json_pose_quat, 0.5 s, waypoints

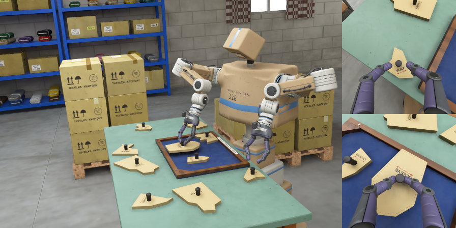R 491 -45 876, 57 5 -82, 9 -100 0, 12, tips 0 -13 146, 0 15 146. L 453 372 898, 57 9 -82, 17 -99 1, 31, tips 0 24 146, 0 -24 147. Base. Camera 1529 1257 1508, -57 -77 -28, -79 61 -7
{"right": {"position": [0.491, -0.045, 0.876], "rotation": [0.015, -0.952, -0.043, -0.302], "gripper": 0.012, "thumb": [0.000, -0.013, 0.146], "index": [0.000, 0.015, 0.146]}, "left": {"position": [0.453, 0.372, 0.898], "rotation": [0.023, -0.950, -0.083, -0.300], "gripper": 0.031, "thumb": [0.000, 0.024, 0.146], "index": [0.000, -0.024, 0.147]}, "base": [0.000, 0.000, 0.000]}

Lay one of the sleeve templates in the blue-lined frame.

{"right": {"position": [0.491, -0.046, 0.868], "rotation": [0.009, -0.952, -0.045, -0.303], "gripper": 0.000, "thumb": [0.000, -0.005, 0.143], "index": [0.000, 0.003, 0.141]}, "left": {"position": [0.453, 0.373, 0.898], "gripper": 0.032, "thumb": [0.000, 0.025, 0.146], "index": [0.000, -0.025, 0.147]}}
